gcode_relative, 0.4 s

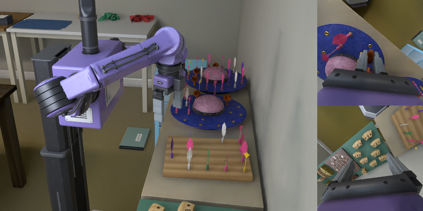R 402 -331 439, 0 0 -100, 39 92 0, 94. L 331 473 136, 0 0 -100, -46 89 0, 19. Base. Camera 546 -1324 965, -15 88 -45, 98 17 0

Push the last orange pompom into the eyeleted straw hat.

T2 G91 G1 X-1.1 Y0.3 Z-23.5 A0.0 B0.0 C0.0 S10.4
